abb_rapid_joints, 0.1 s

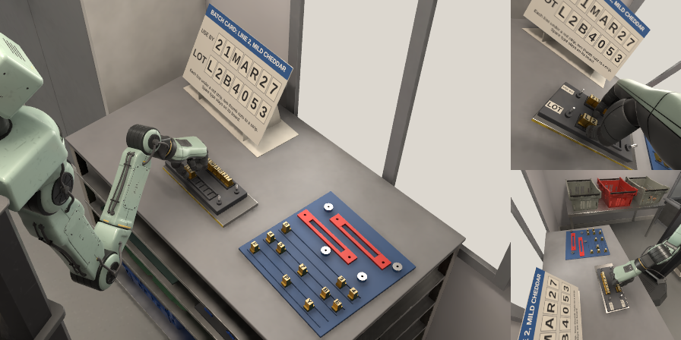R joints -3 6 120 -20 -90 26, 586 -30 848, 6 -3 -100, 87 -49 6, 9, tips 20 37 148, 21 77 150, 8 54 79, -13 49 71. Torso joints 587. Camera -517 -743 2249, 62 28 -73, 42 -91 0
MoveAbsJ [-3.1,5.8,120.0,-20.4,-89.9,26.0], vmax, fine, tool0;
g_MoveTo 9.3;
Set_thumb [20.1,36.9,148.5];
Set_index [21.1,76.7,150.5];
Set_middle [8.3,54.0,78.5];
Set_ring [-13.3,49.3,71.1];
Set_torso [586.8];

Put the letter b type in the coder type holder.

MoveAbsJ [-2.9,6.6,121.4,-20.3,-92.0,25.0], vmax, fine, tool0;
Set_thumb [19.3,36.6,148.5];
Set_index [20.8,76.7,150.5];
Set_middle [8.3,53.0,86.5];
Set_ring [-13.3,48.3,78.1];
